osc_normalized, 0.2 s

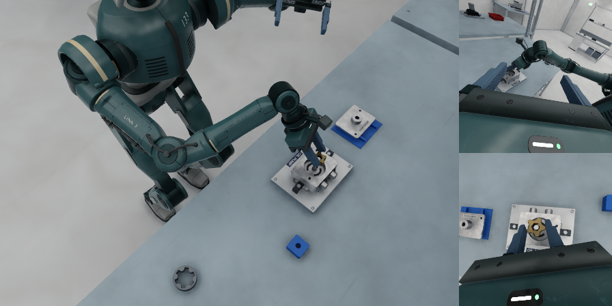R 599 73 108, 56 17 -81, 30 -95 1, 38. L 378 231 316, 54 -82 -21, -82 -56 10, 110. Base. Camera 774 -471 928, -36 40 -84, 73 68 1

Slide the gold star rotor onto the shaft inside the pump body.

[0.000, 0.000, -0.115, 0.000, 0.000, 0.000, 1.00, 0.000, 0.000, 0.000, 0.000, 0.000, 0.000, -1.00, 0.000, 0.000, 0.000]
